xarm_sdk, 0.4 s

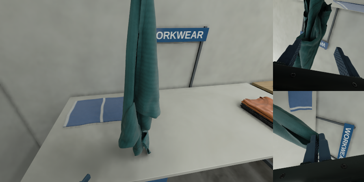R 484 -60 1577, 70 2 -71, 68 28 68, 4. L 318 93 993, 83 -56 -7, 56 83 0, 70. Base. Head -8 30. Camera 119 -12 1453, 86 -12 -50, -14 -99 0
right.set_servo_cartesian([483.8, -59.6, 1576.7, 136.4, 10.5, 102.7])
right.set_gripper_position(34)
left.set_servo_cartesian([317.9, 93.4, 992.8, -177.9, 86.2, 147.9])
left.set_gripper_position(541)
base.move(0.0, 0.0, 0.0)
head.move(-7.9, 30.0)

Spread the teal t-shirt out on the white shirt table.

right.set_servo_cartesian([483.8, -59.2, 1582.2, 135.2, 10.9, 102.5])
right.set_gripper_position(31)
left.set_servo_cartesian([326.5, 95.8, 995.8, -229.8, 86.1, 98.4])
